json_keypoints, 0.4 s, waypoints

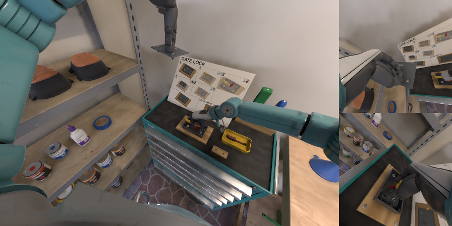R 502 -22 42, 0 0 -100, 37 93 0, 5, tips 16 33 124, 15 61 125, 6 44 65. L 496 126 424, 0 0 -100, -98 -18 0, 17, tips 15 -29 124, 24 -62 125, 6 -61 125. Base. Camera 107 21 543, 66 18 -73, 26 -97 0
{"right": {"points": [501.8, -22.0, 162.3, 496.9, -33.3, 42.3, 506.2, -10.3, 42.3], "thumb": [15.8, 32.8, 124.4], "index": [15.4, 61.1, 125.4], "middle": [6.5, 43.9, 65.0]}, "left": {"points": [496.0, 125.5, 544.1, 478.1, 122.2, 424.0, 514.9, 128.9, 424.2], "thumb": [14.8, -29.0, 124.1], "index": [24.3, -61.7, 125.0], "middle": [5.7, -61.1, 125.1]}, "base": [0.0, 0.0, 0.000]}

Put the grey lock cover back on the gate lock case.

{"right": {"points": [501.5, -21.4, 153.4, 497.6, -30.5, 33.4, 505.1, -12.0, 33.4], "thumb": [16.0, 38.2, 122.5], "index": [15.8, 56.1, 124.1], "middle": [6.6, 44.1, 65.0]}, "left": {"points": [495.8, 124.9, 543.9, 485.1, 122.9, 423.9, 507.7, 127.0, 424.0], "thumb": [15.3, -44.2, 120.0], "index": [23.5, -56.1, 123.0], "middle": [5.9, -52.0, 121.1]}, "base": [-0.2, 0.0, 0.000]}
